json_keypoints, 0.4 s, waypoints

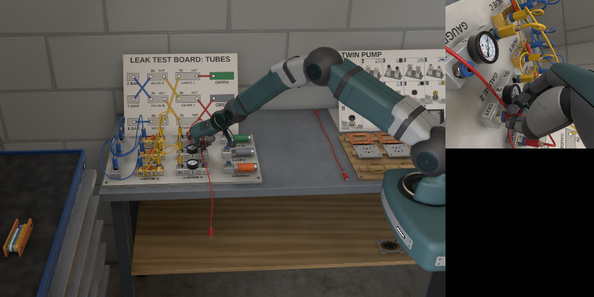R 583 -532 868, -8 -52 -85, 99 -17 1, 3, tips 14 36 124, 22 52 124, 4 56 126. Base. Camera 627 1034 1797, -6 -85 -52, -100 7 0
{"arm": {"points": [593.0, -469.6, 970.0, 572.1, -530.4, 868.0, 594.4, -534.2, 868.2], "thumb": [13.8, 36.4, 123.9], "index": [22.2, 51.8, 124.4], "middle": [4.1, 56.3, 125.5]}, "base": [0.0, 0.0, 0.000]}

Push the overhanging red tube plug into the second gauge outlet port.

{"arm": {"points": [593.6, -471.2, 968.8, 574.1, -532.3, 866.8, 593.8, -535.7, 867.0], "thumb": [18.1, 63.4, 112.3], "index": [20.3, 40.9, 119.6], "middle": [5.0, 40.9, 117.7]}}
